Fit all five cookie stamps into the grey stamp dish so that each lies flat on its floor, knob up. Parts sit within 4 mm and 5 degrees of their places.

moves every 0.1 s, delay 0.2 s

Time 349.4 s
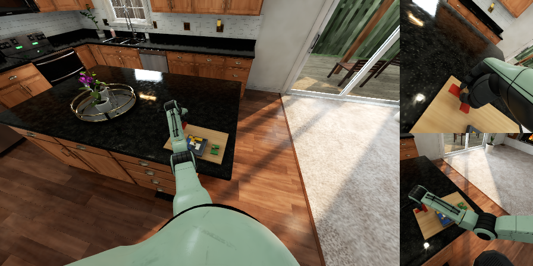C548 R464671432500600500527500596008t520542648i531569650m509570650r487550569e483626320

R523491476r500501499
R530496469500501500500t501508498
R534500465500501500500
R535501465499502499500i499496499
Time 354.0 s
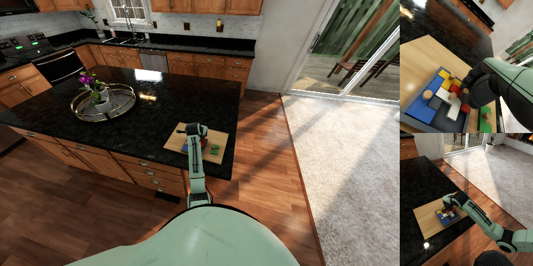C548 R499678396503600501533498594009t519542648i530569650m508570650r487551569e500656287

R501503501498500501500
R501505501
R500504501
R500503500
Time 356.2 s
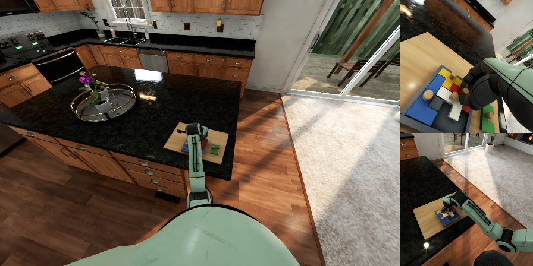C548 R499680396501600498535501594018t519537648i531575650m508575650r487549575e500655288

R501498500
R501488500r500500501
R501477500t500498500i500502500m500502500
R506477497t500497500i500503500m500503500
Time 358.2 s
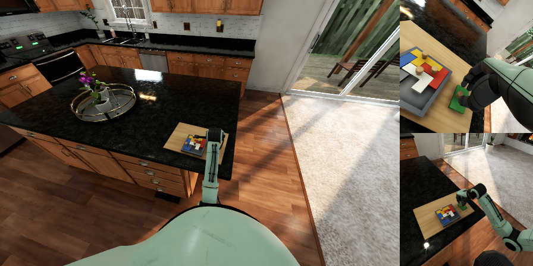C548 R523677384500600500532500595024t519535648i531578650m508578650r487548580e509660278

R500507500t500501500i500499500m500499500r499500500
R500502500t500498500r500500501
hold
Rt500500501i500499500m500498500
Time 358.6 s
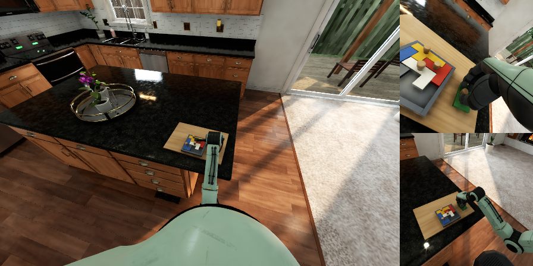C548 R523682383500600500532500595017t520539648i531576649m508575649r486548578e509661276

Rt500503500i500496500m500495500
Rt500504500i500495500m500495500
Rt500505500i500495500m500495500
Ri500495500m500495500
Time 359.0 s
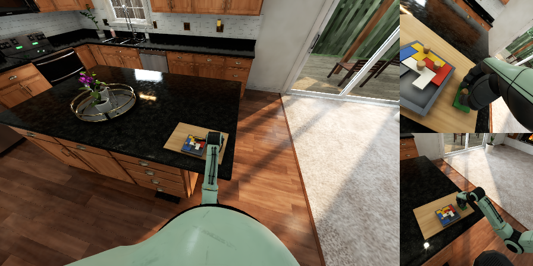C548 R523682383500600500532500595018t520537649i531575650m508574650r487548580e509661276

Rt500501500i500495500m500495500
Rt500501499i500499499m500499499
Rt500506498i499499499m500498498r500500498
Rt501511497i499498499m500497498r500500496
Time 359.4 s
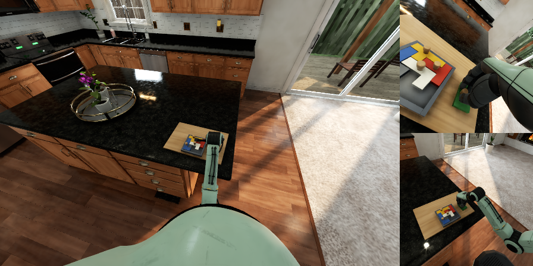C548 R523682384500600500532500595010t520540649i531569650m508569651r487548580e509661276

hold
R500499500i499496499m500496498r500500496
R500493500t500508498r500500497
R500485500r500500497
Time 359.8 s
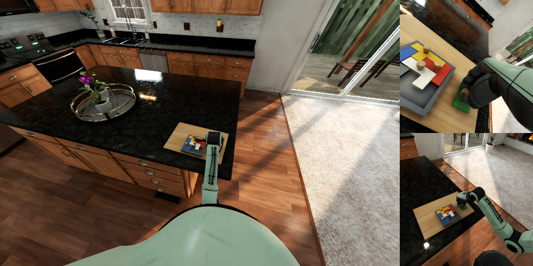C548 R523682383500600500532500595009t520542648i531570650m508569650r487548577e509661276

R500476500r500500497
R500472500
R500481500r500501497
R500493500
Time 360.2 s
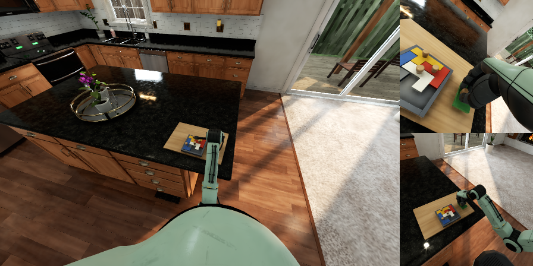C548 R523676383500600500532500595008t520542648i530570650m508569650r487549573e509660278

Rr500501497
hold
R500499500500499501500r500501498
R497494499500493500500
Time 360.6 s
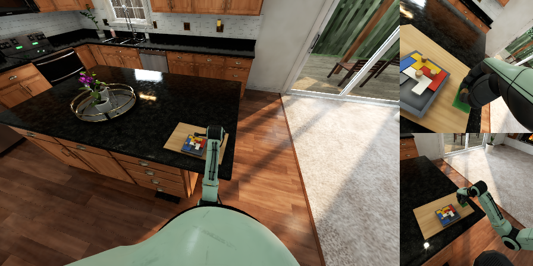C548 R523671383500600500532500595008t520542648i530570650m508569650r487550570e509659281

R494490499500487500500r500502499
R490492498500483500500
R488496497500481500500
R487499497500481501500
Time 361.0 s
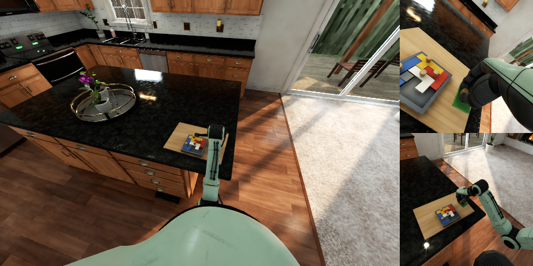C548 R522669383500600500522500598008t520542648i530570650m508569650r487551568e510658281

R486500498500482501500
R486500498500482501500
R487499497500481501500
R487500497500481500500
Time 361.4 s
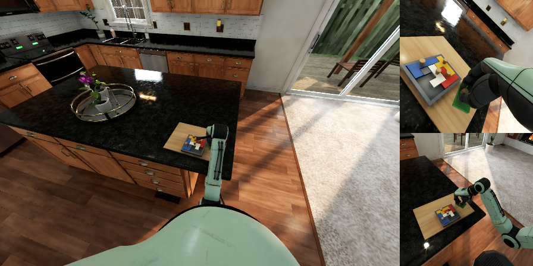C548 R516668382500600500494500600008t520542648i530570650m508569650r487552567e511658282

R487500497500481500500
R487500498500482501500
R486500498500482501500
R486500497499481501500
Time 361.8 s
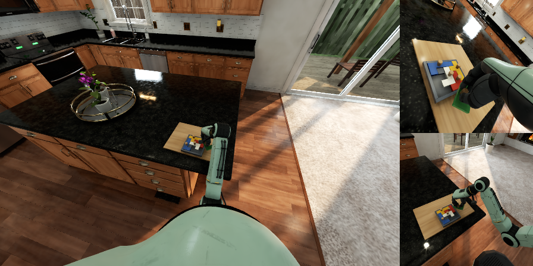C548 R510668381500600500465500594008t520542648i530570650m508569650r487552567e512657283

R487499497499481501500
R487500498500482501500
R486500498500481501500
R486500497500481501500
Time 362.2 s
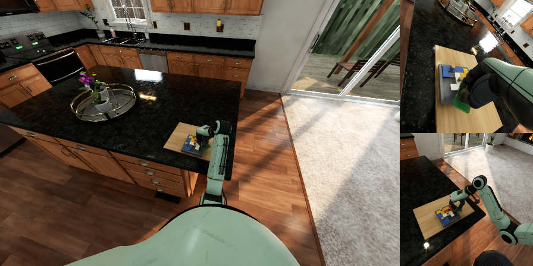C548 R504668380499600500440500580008t520542648i530570650m508569650r487552567e513656287

R487501497500482500500
R488501498500482500500
R489501498499482501500
R492501498499484501500
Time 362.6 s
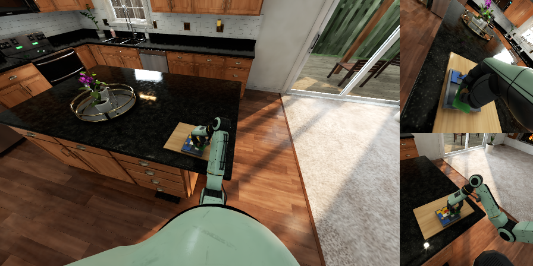C548 R498668378499600500420499559008t520542648i530570650m508569650r487552567e513653291

R494502499500487500500
R497508499500492500500
R499515500
R500517500
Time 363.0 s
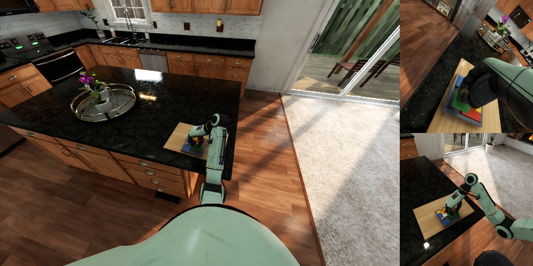C548 R494669378499600499408499538008t520542648i530570650m508569650r487552567e513651296

R500514500
R500508500
hold
R500500500
